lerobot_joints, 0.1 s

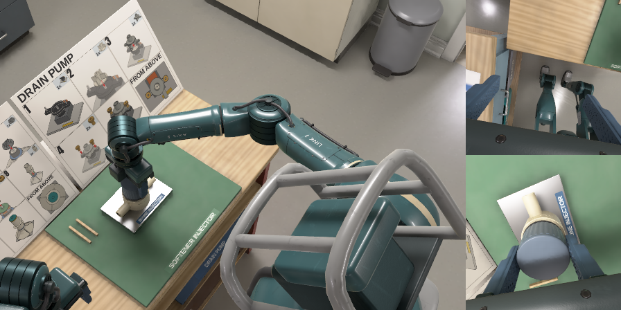R joints 74 20 -84 64 -103 84 -39, 566 -121 105, 0 0 -100, -99 12 0, 58. L joints 111 57 -94 117 -73 97 -119, 383 228 322, -1 0 -100, 0 -100 0, 110. Torso joints 430. Base. Camera 59 265 1208, 28 -46 -84, -80 -59 5
{"right_j1.pos": 74.4, "right_j2.pos": 19.9, "right_j3.pos": -83.9, "right_j4.pos": 64.2, "right_j5.pos": -103.5, "right_j6.pos": 84.0, "right_j7.pos": -39.0, "right_grip.pos": 53, "left_j1.pos": 111.0, "left_j2.pos": 57.1, "left_j3.pos": -94.3, "left_j4.pos": 117.3, "left_j5.pos": -73.2, "left_j6.pos": 96.7, "left_j7.pos": -119.1, "left_grip.pos": 100, "t1.pos": 430.2, "forward.pos": 0.0, "left.pos": 0.0, "turn_left.pos": 0.0}

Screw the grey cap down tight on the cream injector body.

{"right_j1.pos": 73.3, "right_j2.pos": 19.8, "right_j3.pos": -81.7, "right_j4.pos": 64.1, "right_j5.pos": -105.1, "right_j6.pos": 85.2, "right_j7.pos": -11.4, "right_grip.pos": 47, "left_j1.pos": 111.0, "left_j2.pos": 57.0, "left_j3.pos": -94.3, "left_j4.pos": 117.3, "left_j5.pos": -73.1, "left_j6.pos": 96.8, "left_j7.pos": -119.1, "left_grip.pos": 100, "t1.pos": 429.8, "forward.pos": -0.1, "left.pos": 0.1, "turn_left.pos": 0.0}
